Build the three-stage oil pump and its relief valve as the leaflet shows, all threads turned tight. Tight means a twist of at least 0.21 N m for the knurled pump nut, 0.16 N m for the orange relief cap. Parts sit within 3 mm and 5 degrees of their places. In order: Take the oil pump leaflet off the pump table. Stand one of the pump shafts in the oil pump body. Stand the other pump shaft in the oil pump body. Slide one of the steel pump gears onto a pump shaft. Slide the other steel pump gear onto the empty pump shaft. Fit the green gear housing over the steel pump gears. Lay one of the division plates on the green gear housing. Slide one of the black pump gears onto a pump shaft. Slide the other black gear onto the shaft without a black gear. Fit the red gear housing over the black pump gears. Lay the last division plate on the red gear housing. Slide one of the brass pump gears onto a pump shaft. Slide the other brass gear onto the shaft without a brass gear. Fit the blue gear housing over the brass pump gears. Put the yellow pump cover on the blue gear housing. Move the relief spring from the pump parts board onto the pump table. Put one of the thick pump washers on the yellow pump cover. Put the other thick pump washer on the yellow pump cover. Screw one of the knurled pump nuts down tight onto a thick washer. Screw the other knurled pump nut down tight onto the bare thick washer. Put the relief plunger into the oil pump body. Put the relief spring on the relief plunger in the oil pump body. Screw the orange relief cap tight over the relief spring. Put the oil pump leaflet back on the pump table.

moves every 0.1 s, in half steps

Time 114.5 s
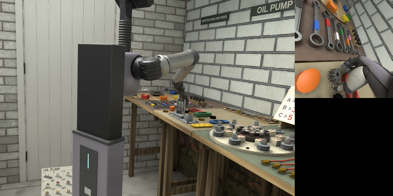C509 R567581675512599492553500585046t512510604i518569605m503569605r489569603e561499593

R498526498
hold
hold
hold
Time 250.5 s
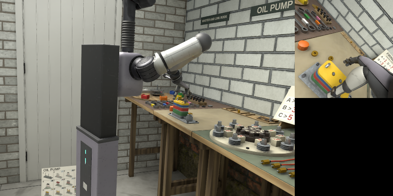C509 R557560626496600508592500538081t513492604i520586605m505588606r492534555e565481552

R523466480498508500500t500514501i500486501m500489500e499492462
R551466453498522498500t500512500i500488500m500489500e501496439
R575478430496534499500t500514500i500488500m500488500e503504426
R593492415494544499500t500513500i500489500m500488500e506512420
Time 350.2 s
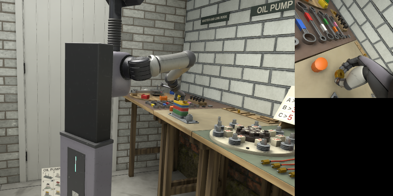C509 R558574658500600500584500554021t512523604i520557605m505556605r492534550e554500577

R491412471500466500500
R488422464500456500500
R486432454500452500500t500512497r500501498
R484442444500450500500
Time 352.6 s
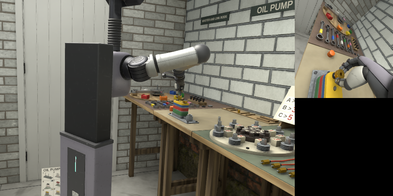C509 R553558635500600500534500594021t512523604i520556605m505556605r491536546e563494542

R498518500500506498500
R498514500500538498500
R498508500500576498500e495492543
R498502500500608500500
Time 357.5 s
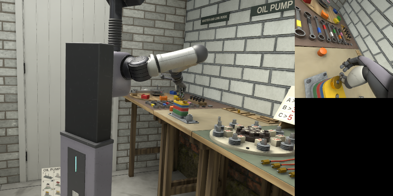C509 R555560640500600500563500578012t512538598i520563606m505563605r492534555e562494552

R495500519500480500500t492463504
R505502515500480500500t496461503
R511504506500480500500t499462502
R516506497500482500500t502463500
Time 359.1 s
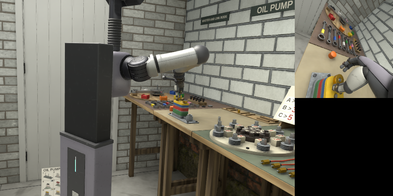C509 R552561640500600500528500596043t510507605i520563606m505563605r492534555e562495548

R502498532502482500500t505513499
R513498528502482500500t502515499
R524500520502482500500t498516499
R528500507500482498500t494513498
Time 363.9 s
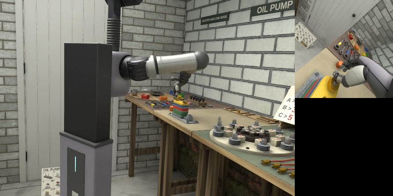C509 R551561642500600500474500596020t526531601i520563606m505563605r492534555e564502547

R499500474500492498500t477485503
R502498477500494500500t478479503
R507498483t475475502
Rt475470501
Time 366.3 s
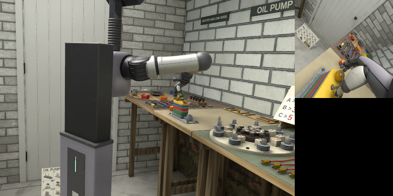C509 R553561635500600501470499595046t507505601i520563606m505563605r492534555e565503541

Rt504510503
Rt503507502
hold
R500498500t501502500
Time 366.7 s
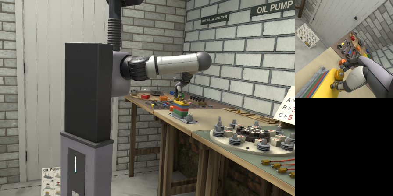C509 R553561635500600500470500595037t512514605i520563606m505563605r492534555e565503541

hold
hold
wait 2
R495498509
R491500518
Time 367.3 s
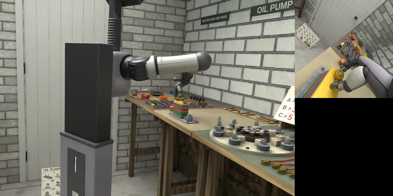C509 R553561636500600500470500595036t512515604i520563606m505563605r492534555e565503541

R481500522500498500500
R473500521500496500500
R471498519
R472498523500494500500
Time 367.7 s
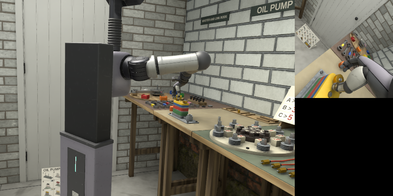C509 R550561638500600500469500595041t511509605i520563606m505563605r492534555e564502545

R479498528t502507500
R487498533500494500500t502511500
R500498533500494500500t501515499
R509498529500494500500t499518499
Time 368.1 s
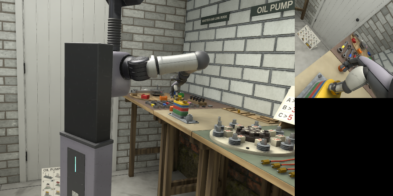C509 R548561642500600499466501594047t519504605i520563606m505563605r492534555e564502549

R520498523502494500500t495520498
R527498516502494500500t493522498
R530498507502494500500t491524498e503518495
R530498499502494500500t487525497
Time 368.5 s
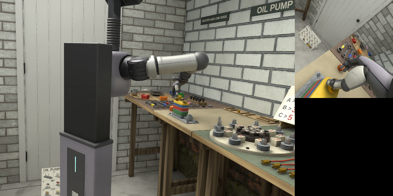C509 R550561642499600499464500593043t528508604i520563606m505563605r492534555e564503550

R525500492502494498500t484525497
R518500487502492498500t482523496
R508498486t479521496
R500498488502492500500t478517496
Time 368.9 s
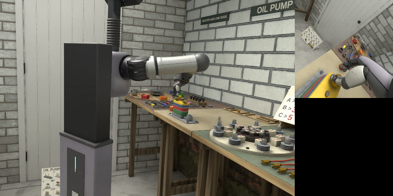C509 R551561639500600500461500592031t527520603i520563606m505563605r492534555e564504547

R491498495t477513497
R486498502502494500500t478510497
R484498513500494498500t477507496
R486498523500494498500t479506496
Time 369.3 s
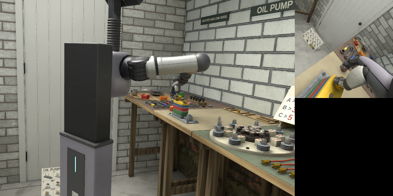C509 R548561637499600500459500591029t515522604i520563606m505563605r492534555e565504545

R491498532500492498500t480506496
R499498539t482507496
R511498539502492500500t483509495
R521498537t483512495
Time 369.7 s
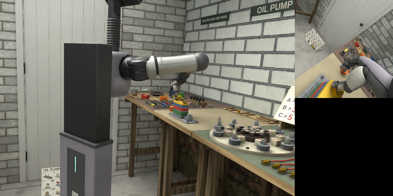C509 R546561640499600499456501590040t514511605i520563606m505563605r492534555e564504549

R531498529504492499500
R538498522504492497500t480517495
R541500511504492497500t477518494
R539500503502492498500t474519494
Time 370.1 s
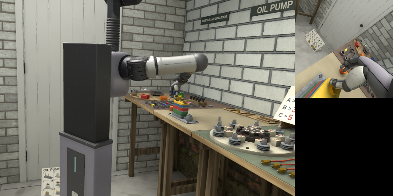C509 R548561641499600499454500589038t523513604i520563606m505563605r492534555e564505551

R536500496502492498500t472518494
R529500491502490498500
R521500490
R512500490504492497500t471508495
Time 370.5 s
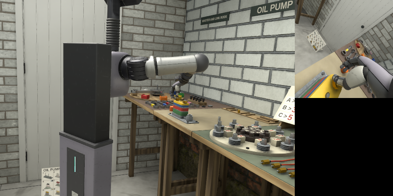C509 R549561638499600499451501587027t522524603i520563606m505563605r492534555e564505548

R518498487t471504496
R527498483t472501496
R530498487502496498500t473497497
R529498493t473493497
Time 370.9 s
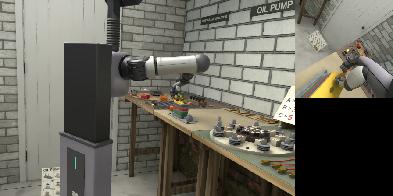C509 R551561635500600500450500587030t507521603i520563606m505563605r492534555e565505544

Rt476494497
Rt500495501
Rt513495504
Rt515497504
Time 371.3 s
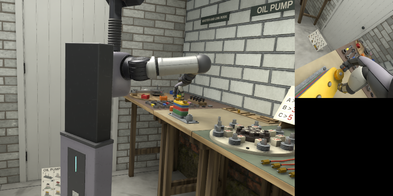C509 R553561636500600500449500586035t502516603i520563606m505563605r492534555e565506544

Rt513498502
Rt508499501
hold
R498498500
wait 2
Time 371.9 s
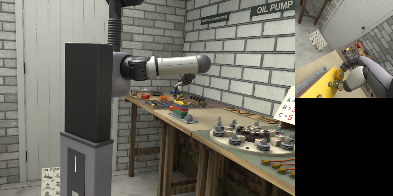C509 R553561636500600500449500586036t512515605i520563606m505563605r492534555e565506544

R498498500500504500500t500506500i500494500m500495501
R498498500500508500500
R496498499500514502500t500506500i500493500m500495500e501502492
R496498499500518500500t500505500i500493500m500494500
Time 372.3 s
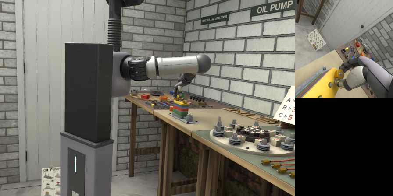C509 R553561636500600500453500588025t512521605i520557606m505558606r492534555e565505543

R498498498502524500500t500505500i500498500m500494500
R498498500502534500500t501503499i499496499m500498499
R498498500500554500500t502509498i499494498m500496498r500500499e494460487
R498498500500574500500t502512496i499492497m500494496r500500497e485430497
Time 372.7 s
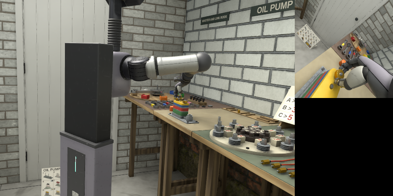C509 R553561636500600500472500596022t512522605i520556606m505557606r492534555e565504541

R498498498500590500500t502512497
R498498498500600500500t502513497i498491498m500494498
R496496499500604502500r500500498
R498498500502614502500t502514496i498490498m500493498r500500498e485462539
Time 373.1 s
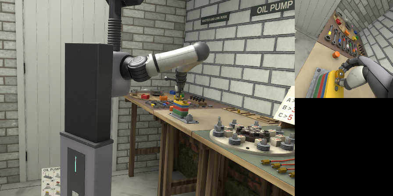C509 R553561635500600499523501597021t512523604i520556606m505557605r492534552e562492543

R498498500502626500500t503515496i498489497m499491497r500500498
R498498500502636500500t503516495i498488497m499490497r500500498
R498498502502642498500i498488496r500500498e473478600
R498498500502646498500m500491497r500501498
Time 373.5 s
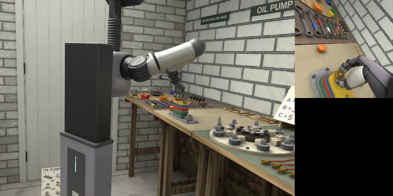C509 R553561636499600500580501560020t511523604i521555606m505555605r492534549e559487554

R498498500502646498500t503517495m500492497r500501498
R498498500500646498500e457504611
R498498500500646498500
R496498499500622498500t507518495i498491498r500501499
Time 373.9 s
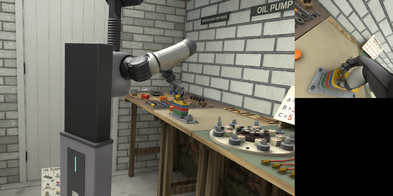C509 R553561636499600500599501487020t507522604i521553605m505556605r492535548e552487571

R496496499500582498500
R495496497t511518495
hold
Rt513518495
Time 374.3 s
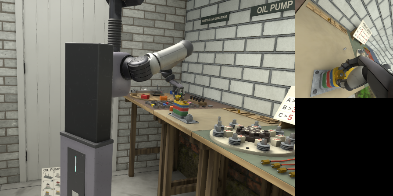C509 R553561636500600500593500462020t507523604i521554606m505556605r492536547e549488577

hold
hold
R496498501500512500500t513526490i497486495m499488495e501510506
R498498502500526500500t512528488i496484493m500487494
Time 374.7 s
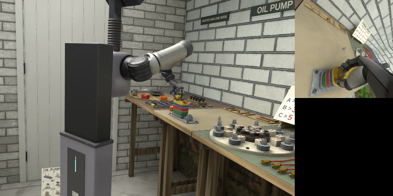C509 R553561635500600500592500460019t509523604i521555606m504555605r492536547e549489577

R498498502500536500500t512529488i496483493
R498498502500540500500m500488495
R498498502500542500500t514528488
R498498502500542500500t516528488
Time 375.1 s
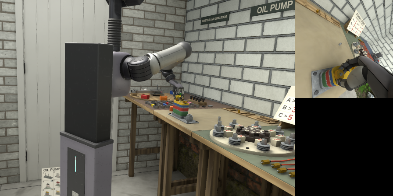C509 R553561636500600500582500442018t507524604i521554605m505555605r492536547e548490580

R498498500500532500500
hold
hold
R498498500500498500500t518528488
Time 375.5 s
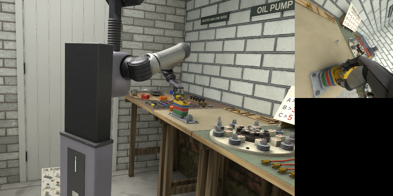C509 R553561636500600500575500434018t507524604i521554606m505555605r492536547e547491582

hold
hold
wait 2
Rt513522492i497487495m499491496
Rt505508499i499495499m500497499
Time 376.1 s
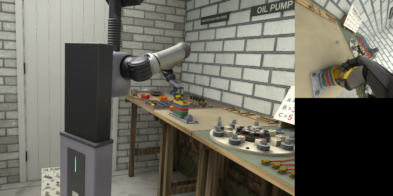C509 R552561636500600500577500436019t508524604i521555606m505555605r492536547e547491582

Rt500499500i500501500m500501500
Rt501498500i500502500m501502500
Rt501497500i500503500m500503500
Rt502496500i500504500m500504500
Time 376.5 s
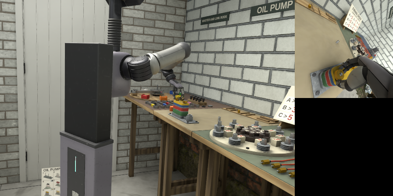C509 R553561636500600500577500436024t507521604i521557606m505557605r492536547e547491582

Rt504493500i499507500m500508500r500499504
Rt504495500i499505500m500505500r500498505
Rt504498500m500502500r500498506
Rr500499504
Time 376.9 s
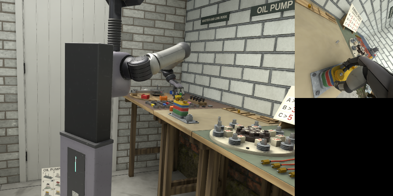C509 R553561636500600500576500436036t511515604i520563606m505563605r492534552e547491582

R498496500r500500503
R504482499r500500502e495484497
R516466497500498500500e492470491
R548460496500486500500r500500501
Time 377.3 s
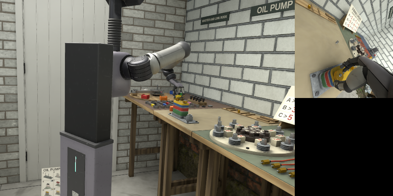C509 R553559636500600500577500436035t512516604i520563606m505563605r492534555e546489581

R580464494500470500500
R608478493500456500500
R620490491500450500500
R624500490500448498500e537508445
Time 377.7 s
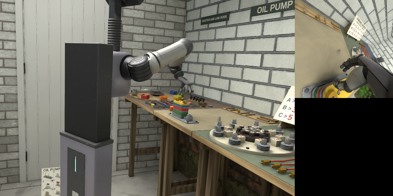C509 R568555635499600500587501451035t512516604i520563606m505563605r492534555e549486575

R627506492502448498500e537516447
R627508492502448498500e536522449
R627510492502448498500e532524452
R626512490500446498500e531528456
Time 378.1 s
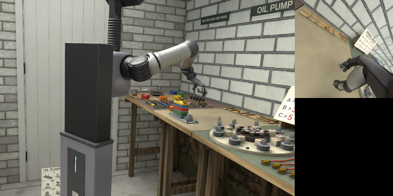C509 R587557634499600500597501476035t512516604i520563606m505563605r492534555e555489568

R624514490500448498500e526530463
R616520492500450498500e525538469
R602526492500454498500
R576528495502466498500
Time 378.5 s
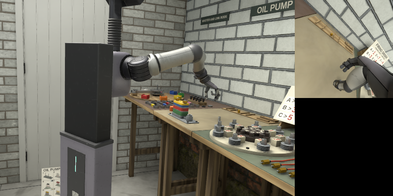C509 R606560633499600500600501503035t512516604i520563606m505563605r492534555e559494563

R548528496502478498500
R524520498
hold
hold
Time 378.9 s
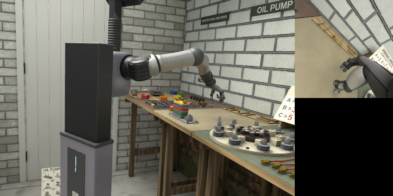C509 R612564633500600500599500513035t512516604i520563606m505563605r492534555e560498562

hold
R498498500500500500500
hold
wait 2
B507499500
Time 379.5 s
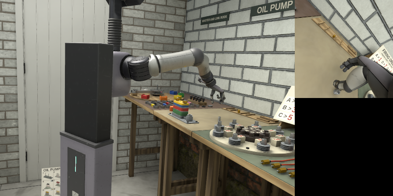C509 R613564633500600501599500513035t512516604i520563606m505563605r492534555e560498562

B519497500
B533494500
B545491501
B555490501
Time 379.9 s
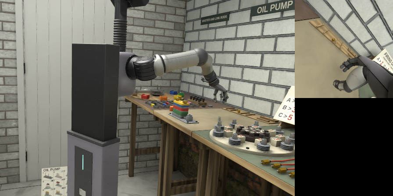C509 R619563639500600501599500513035t512516604i520563606m505563605r492534555e569498571

B561489500
B563489500
B562489501
B558490501
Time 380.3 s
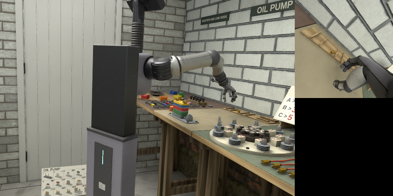C509 R639564657500600500599500513035t512516604i520563606m505563605r492534555e589498589

B551491500
B540492500
B528494500
B515497500
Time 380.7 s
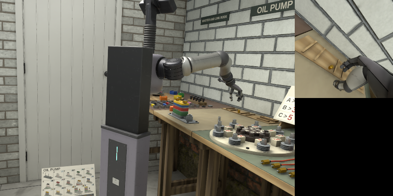C509 R655564672500600500599500513035t512516604i520563606m505563605r492534555e603498600

R493494495
hold
hold
hold
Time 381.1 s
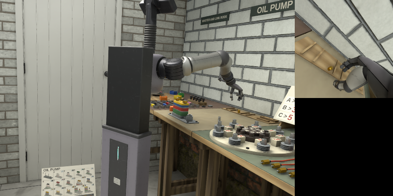C509 R655563672500600501599500513035t512516604i520563606m505563605r492534555e603498601

hold
hold
hold
hold
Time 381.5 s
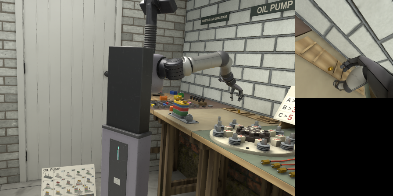C509 R656564672500600500599500513035t512516604i520563606m505563605r492534555e603498601

hold
hold
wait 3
R507494503
R517496507
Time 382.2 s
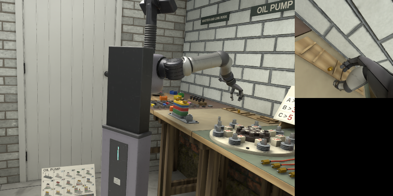C509 R656564672500600501599500513035t512516604i520563606m505563605r492534555e603498602

R533516515
R544540521500498500500
R544558519
R535562516
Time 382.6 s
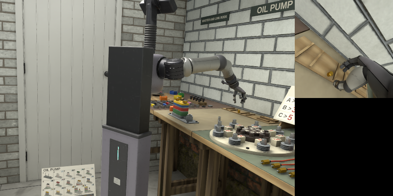C509 R663570675499600500599501514035t512516604i520563606m505563605r492534555e602504607

R522552510500498498500
R511538504
R502522502
hold
